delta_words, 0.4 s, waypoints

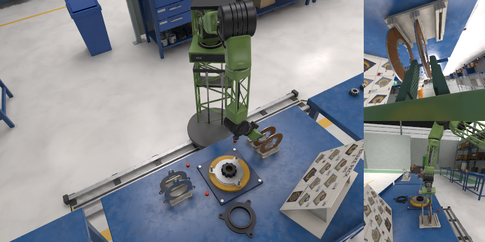R 301 1087 853, 60 74 30, -45 0 89, 23. Base. Camera 1212, -8 74 67, 99 10 0

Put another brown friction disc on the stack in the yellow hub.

R right 4 down 5 away 2 tipaway 0 B500500500
